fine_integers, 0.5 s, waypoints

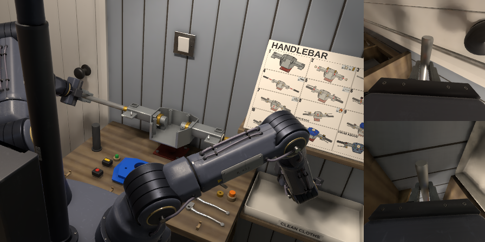R 634 -433 139, 90 42 -16, -18 0 -98, 21. L 639 409 141, 79 -26 -55, 57 0 82, 21. Base. Camera -473 -458 850, 81 31 -50, 40 -91 9
63367,-43271,13928,-14760,10220,-7732,2097,63886,40915,14150,16803,14556,6074,2096,0,0,0

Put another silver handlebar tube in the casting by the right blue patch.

63386,-41915,14102,-14707,10218,-7707,0,63879,31111,14218,16767,14546,6044,0,-3,0,0
